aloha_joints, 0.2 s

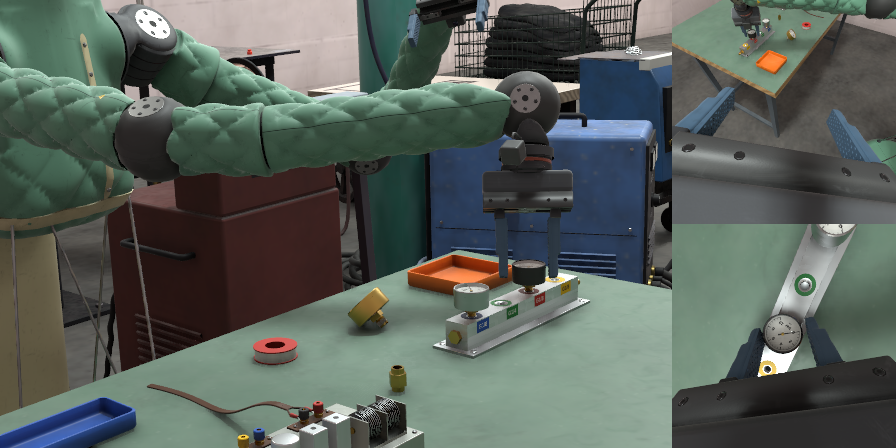R joints 81 5 -65 37 -137 96 87, 1112 -121 915, 18 -33 -93, -88 -47 0, 50. L joints 42 47 -3 112 99 -87 144, 730 346 1167, 36 -79 -49, -93 -29 -21, 110. Torso joints 595. Camera 1709 -1351 1316, -57 79 -24, 82 58 -4
[0.739, 0.818, -0.055, 1.954, 1.727, -1.517, 2.515, 1.00, 1.414, 0.094, -1.131, 0.643, -2.395, 1.671, 1.525, 0.45, 0.595]

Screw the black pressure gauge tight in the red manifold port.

[0.736, 0.819, -0.053, 1.955, 1.727, -1.516, 2.513, 1.00, 1.388, 0.156, -1.132, 0.764, -2.375, 1.616, 1.323, 0.45, 0.596]
